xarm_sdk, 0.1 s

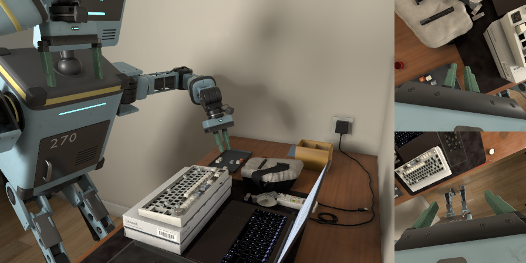R 400 -149 1216, 1 0 -100, 0 -100 0, 110. L 439 417 869, 38 -10 -92, -43 -90 -8, 19. Base. Camera 1073 -561 1319, -59 75 -31, 79 61 -2
right.set_servo_cartesian([399.9, -149.1, 1216.0, -179.8, -0.5, 0.0])
right.set_gripper_position(850)
left.set_servo_cartesian([439.4, 417.4, 868.8, -174.9, -22.5, -27.6])
left.set_gripper_position(147)
base.move(0.0, 0.0, 0.0)

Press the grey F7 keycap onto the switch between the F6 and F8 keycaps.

right.set_servo_cartesian([400.1, -149.1, 1215.9, -179.9, -0.5, 0.0])
left.set_servo_cartesian([424.4, 470.4, 847.8, -176.0, -24.7, -18.5])
base.move(0.0, -0.1, 0.0)
